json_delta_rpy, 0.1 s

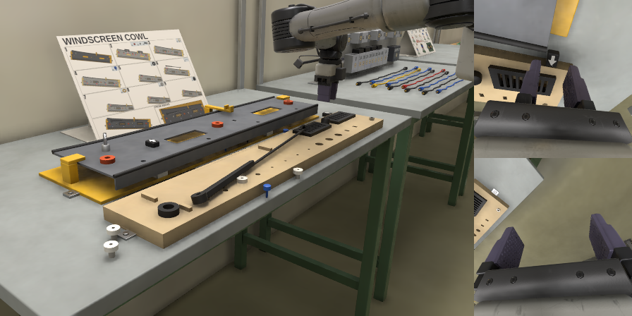R 566 -256 319, 0 0 -100, 0 -100 0, 94. L 597 95 53, 0 0 -100, 53 -85 0, 34. Base. Camera -566 878 344, 87 -36 -34, -38 -93 2

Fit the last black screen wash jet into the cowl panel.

{"left": {"position": {"x": -0.1, "y": -0.1, "z": -4.7}}}
